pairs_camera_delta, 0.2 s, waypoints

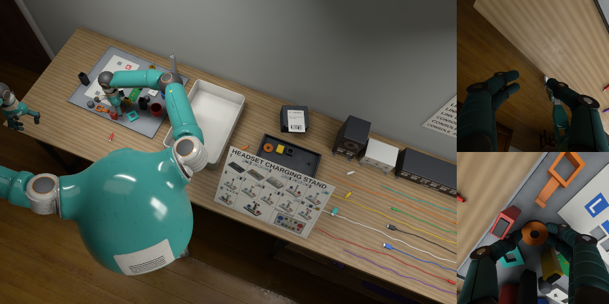R -514 -199 1678, -6 42 91, -36 -86 37, 35, tips 0 -25 145, 12 27 146, -12 27 146. L -831 -117 1480, -6 41 91, 94 -28 19, 44, tips 0 31 145, 12 -30 146, -12 -29 146. Base. Camera 1492, 6 -41 -91

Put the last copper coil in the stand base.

R: position x=+1 y=-8 z=-19 rotation rx=-0.1 ry=+0.0 rz=+0.0 grip=-15 thumb thumb_x=+0 thumb_y=+5 thumb_z=-1 index index_x=+0 index_y=-6 index_z=-1 middle middle_x=+0 middle_y=-6 middle_z=-1 | L: position x=+0 y=+0 z=+0 grip=-1 thumb thumb_x=+0 thumb_y=+0 thumb_z=+0 index index_x=+0 index_y=+0 index_z=+0 middle middle_x=+0 middle_y=+1 middle_z=+0 | base forward=+0 left=+0 turn_left=+0.0
